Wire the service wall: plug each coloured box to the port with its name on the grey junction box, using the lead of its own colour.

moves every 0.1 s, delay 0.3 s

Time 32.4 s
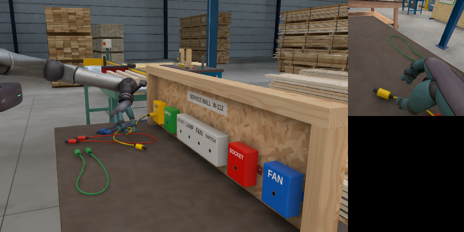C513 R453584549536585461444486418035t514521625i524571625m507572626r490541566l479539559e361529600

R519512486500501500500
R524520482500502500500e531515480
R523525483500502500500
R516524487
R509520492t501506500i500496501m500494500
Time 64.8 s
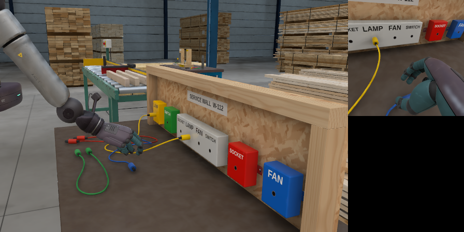C513 R462584493530584545592486463035t515522625i524572625m506572625r490540566l479539559e378470466

R494499504500524500500
R493500505500524501500
R494501505500524501500
R494501505500524501500
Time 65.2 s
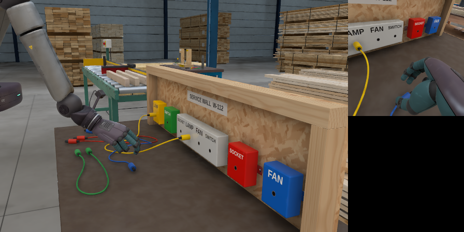C513 R462583493541584535580486441035t515522625i524572625m506572625r490540566l479539559e385464479

R494501505500524501500
R494501505500525500500
R495501505500525500500
R495502505500525501500
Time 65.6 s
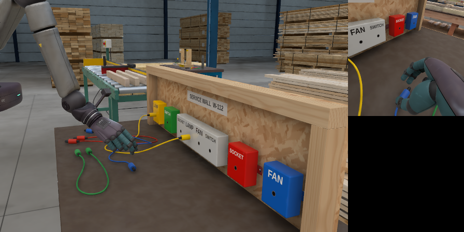C513 R460583494549584522560486421035t515522625i524572625m506572625r490540566l479539559e391462493

R496502505500524501500
R496502505500524500500
R496502505500524500500
R496501504500524500500e508509515
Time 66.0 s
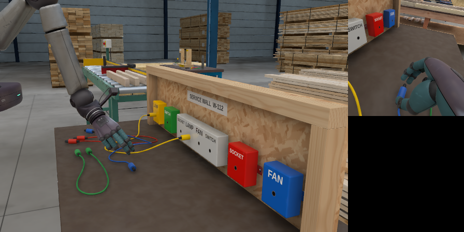C513 R459584494553585507535486407035t515522625i524572625m506572625r490540566l479539559e395462505

R496501504500524501500e508511511
R495501504500525501500
R496502504500525501500
R495502504500523500500
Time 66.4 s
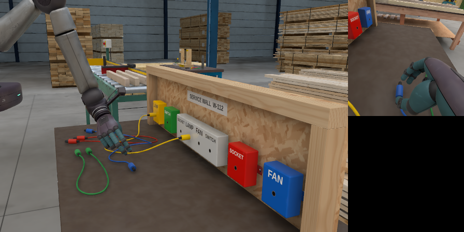C513 R458584496553584492507486401035t515522625i524572625m506572625r490540566l479539559e398464513

R495502504500521500500
R495502504500517500500
hold
hold
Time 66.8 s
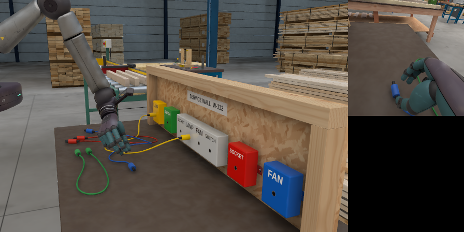C513 R457585496548585477479486403035t515522625i524572625m506572625r490540566l479539559e401468516

R499500499500501500500
hold
hold
hold
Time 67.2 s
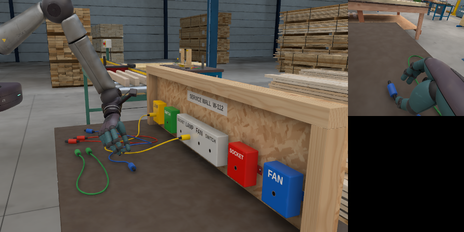C513 R456585497545585472468486406035t515522625i524572625m506572625r490540566l479539559e402470517

hold
R500499498
hold
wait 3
R502499498500506500500
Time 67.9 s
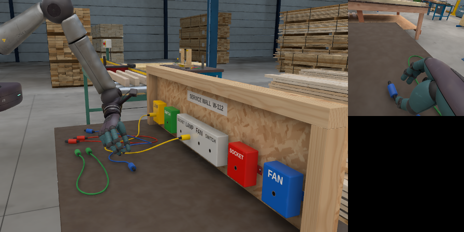C513 R456585497545585472468486406035t515522625i524572625m506572625r490540566l479539559e402471517

R504499496500512500500
R507500495500517500500
R508500495500520500500
R508501495500521500500
R508501496500522500500
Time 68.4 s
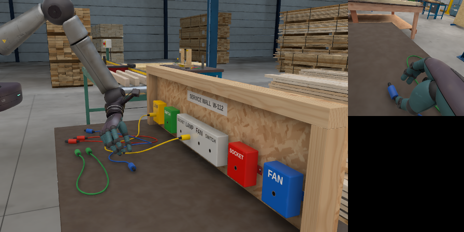C513 R457585496542585468460486409035t515522625i524572625m506572625r490540566l479539559e403472517

R507502495500522500500
R507503496500522500500
R506505496500522500500
R506506497500522499500
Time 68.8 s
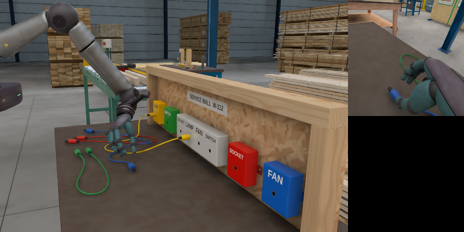C513 R460586494533585458439486422035t515522625i524572625m506572625r490540566l479539559e406479517

R504508498500522499500
R504508498500521500500
R502510498500518500500
R502511498500515500500
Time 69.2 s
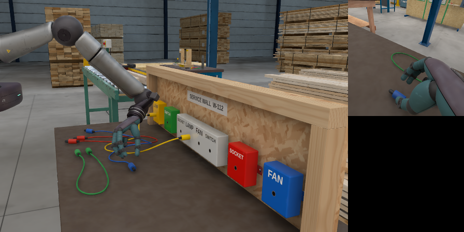C513 R462587493521585451420486441035t515522625i524572625m506572625r490540566l479539559e409489516

R500515499
R500518499500505500500t500505500i500495500m500495500
R499517499
R499512499t500505500i500495500m500495500
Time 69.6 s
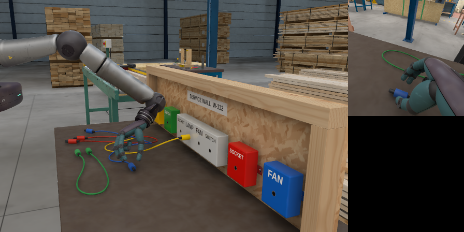C513 R463591492510585448410486459035t515522625i524572625m506572625r490540566l479539559e412501517

R500506500t500505500i500495500m500495500
R499502500t500505500i500495500m500495500
Rt499504500i500495500m500495500
Rt499504500i500495500m500495500
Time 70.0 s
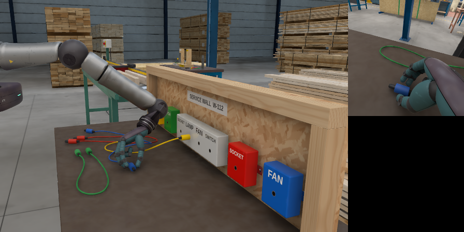C513 R463597492508585447409485462023t516528625i524566625m506566625r490540566l479539559e412508518

R499500499t499500500i500495500m500499500
Rt499505498i499498499m500497498
Rt500515495i498495498m500493497r500500498l500500498
Rt502525491i498491496m499489495r500500497
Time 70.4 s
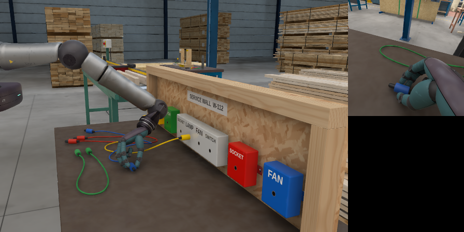C513 R463597492509585447409485462016t516530625i524561626m506562626r490540566l479539559e412508518

Rt502523492l500500497
R499498500t501517494i499492497m499492496r500500497
R501488500501498499500t501519493i499491497m500490496r500500497l501501498
R504477500501496499500t501517494i499492497m500491496r500500497l501501498
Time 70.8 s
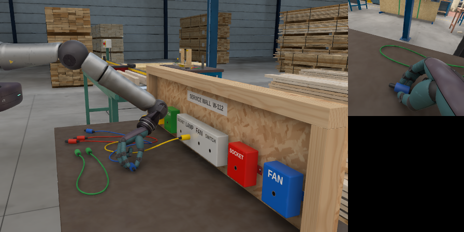C513 R463597492509585447409485462014t516533624i523560625m506561625r490540564l479539558e412508518

R506470499501490499500m500492497r500500497l501501498
R506471500501485499500l500500498
R507473500501480498500r500501497l500500498
R508475500501478498500
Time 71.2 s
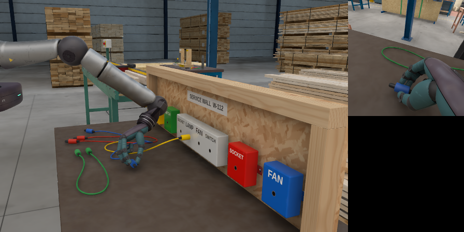C513 R464592492511585448410486459014t516532624i524560625m506561625r490540561l479540555e412505517

R510476499501477498500r500501498l500501498
R513478499501477499500
R516480499501477499500
R517482500501477499500r500501499
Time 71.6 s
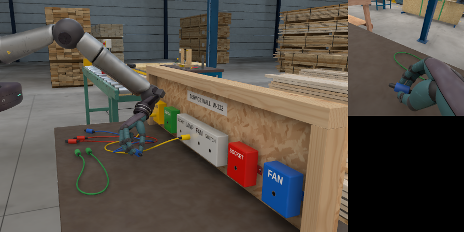C513 R468583492526585454424489436014t516532624i524560625m506562625r490541557l479541552e409488516

R519484500502477498500
R520486500502477498500
R522489500502477499500
R523492500502477499500
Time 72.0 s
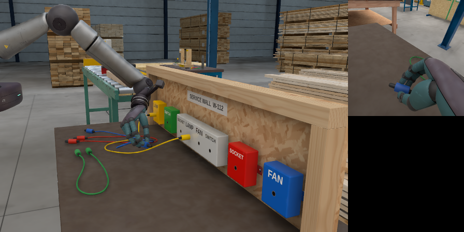C513 R473577493537585463441490420014t516532624i524560625m506562625r490542557l478541551e406480515

R524494500502477499500
R524496500502477499500t501518494m500491496r499501499e495491494
R524498500502477499500t501517495
R524500501502477499500t502519493i498491497m499490496
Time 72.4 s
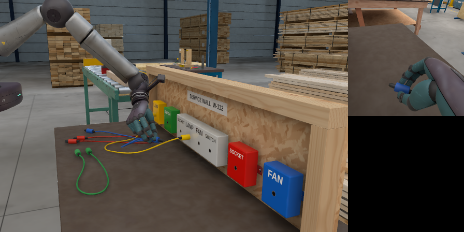C513 R483573494547586478468494405014t516532624i524560625m506562625r490542556l478541551e403473512

R524502502502477500500t502522492i498490497m499489495
R524504502502477500500t502525490i498489496m499488494
R524505502503476500500i498488496m500488495
R524507503503477500500t502524491
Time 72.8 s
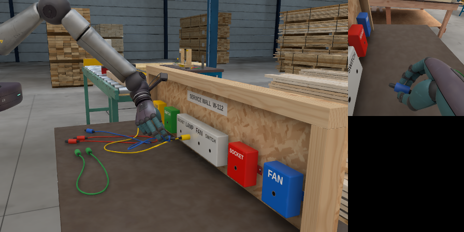C513 R492574495551586494495496400013t516533624i524560625m506561625r490543556l478541551e402472509

R523508503502478500500
R523510504502480500500
R523512505501486500500
R523513506501492499500
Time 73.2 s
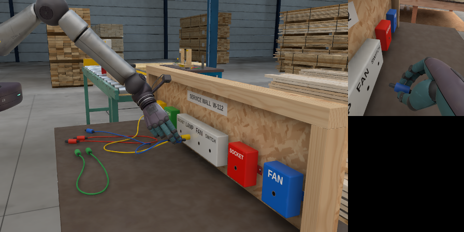C513 R499576496550586509519499402013t516533624i524560625m507561625r490543556l478541551e402473506

R516510505t502521492i498490496m499490495
R508505503t501517494i499493497m499492496
R501501501500500500500
Rm499492497
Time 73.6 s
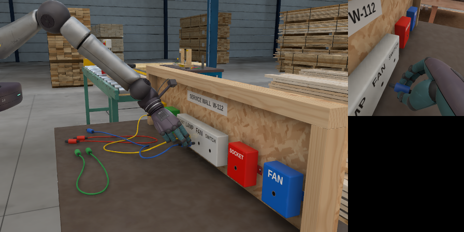C513 R508581499548586518535500406013t516533624i523560625m507561625r490543556l478541551e405481503

hold
hold
hold
hold
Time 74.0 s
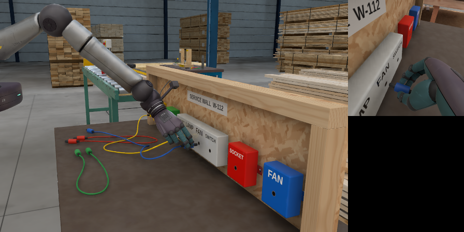C513 R509581499548586518535500406014t516533624i524561625m506561625r490543556l478541551e405481503

hold
R499498501
hold
hold
R499499500
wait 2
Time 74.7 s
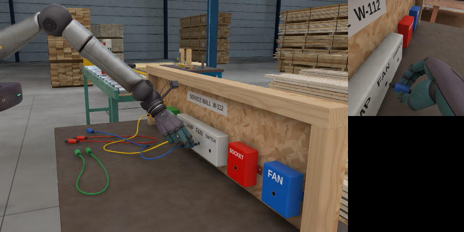C513 R509581499548586518535500406014t516533624i524561625m506562625r490543556l478541551e405481503

R500499501t501519493i498490497m500490495
R501498502500500501500t501520493
R504498503
R506498503
R508500503
R508500503
R507500505500501500500
